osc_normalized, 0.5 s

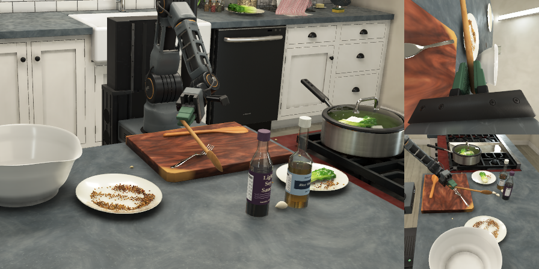R 483 -146 1058, 61 -72 -33, 18 -28 94, 11. Camera 2032 -1020 1638, -81 49 -33, 50 86 5

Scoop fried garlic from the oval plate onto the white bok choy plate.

[-0.103, -0.752, -0.028, 0.032, -0.014, -0.189, 1.00]
